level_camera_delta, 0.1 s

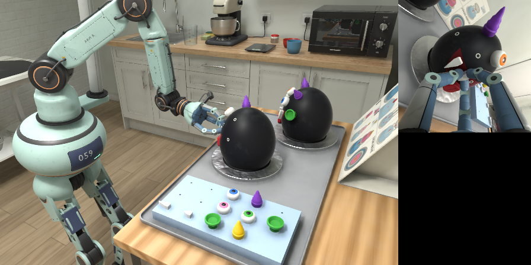R 59 458 899, 76 17 -62, -49 -49 -72, 7, tips 0 -11 145, 9 6 145, -11 6 146. Base. Camera 561, -2 47 88, 100 4 0

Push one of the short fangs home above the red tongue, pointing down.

R502501498500500500520t499526482i468482472m533480472 B500500500
